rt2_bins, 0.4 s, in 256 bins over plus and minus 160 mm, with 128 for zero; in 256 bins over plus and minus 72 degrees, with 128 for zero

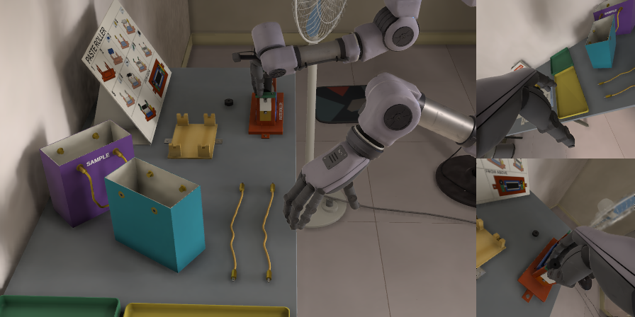R 356 -404 128, 0 0 -100, -10 -100 0, 17, tips 13 30 124, 22 63 125, 5 61 125, -12 42 56, -28 39 51. L 400 321 287, 0 0 -100, -100 0 0, 96, tips 15 12 123, 26 -105 124, 5 -106 125, -16 -106 122, -40 -102 103. Base. Camera 697 1204 1041, -14 -81 -57, -98 19 -3

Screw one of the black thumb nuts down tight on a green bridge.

0 128 128 128 127 127 81 249 129 129 128 128 128 128 128 129 129 128 129 128 128 129 128 128 128 128 128 128 128 0 128 128 128 128 128 128 128 128 128 128 128 128 128 128 128 128 128 128
